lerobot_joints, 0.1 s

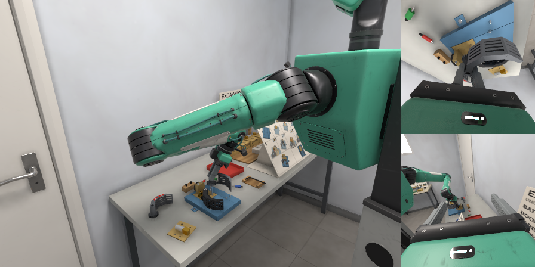R joints 51 45 -34 98 -44 66 -61, 582 -147 435, -7 100 -7, 100 7 5, 110. L joints 53 61 -84 137 -137 109 -33, 376 330 109, 14 44 -89, -96 29 0, 19. Torso joints 704. Base. Camera -344 689 546, 87 -39 -30, -42 -91 -5
{"right_j1.pos": 50.6, "right_j2.pos": 45.0, "right_j3.pos": -34.0, "right_j4.pos": 98.5, "right_j5.pos": -44.0, "right_j6.pos": 65.8, "right_j7.pos": -61.4, "right_grip.pos": 100, "left_j1.pos": 52.5, "left_j2.pos": 61.1, "left_j3.pos": -83.6, "left_j4.pos": 136.7, "left_j5.pos": -136.5, "left_j6.pos": 108.5, "left_j7.pos": -32.6, "left_grip.pos": 17, "t1.pos": 704.5, "forward.pos": 0.0, "left.pos": 0.0, "turn_left.pos": 0.0}

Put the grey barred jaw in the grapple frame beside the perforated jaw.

{"right_j1.pos": 50.6, "right_j2.pos": 45.0, "right_j3.pos": -34.0, "right_j4.pos": 98.5, "right_j5.pos": -44.0, "right_j6.pos": 65.8, "right_j7.pos": -61.4, "right_grip.pos": 100, "left_j1.pos": 52.3, "left_j2.pos": 61.1, "left_j3.pos": -83.6, "left_j4.pos": 136.7, "left_j5.pos": -136.4, "left_j6.pos": 108.3, "left_j7.pos": -32.4, "left_grip.pos": 10, "t1.pos": 704.5, "forward.pos": -0.1, "left.pos": -0.2, "turn_left.pos": 0.0}
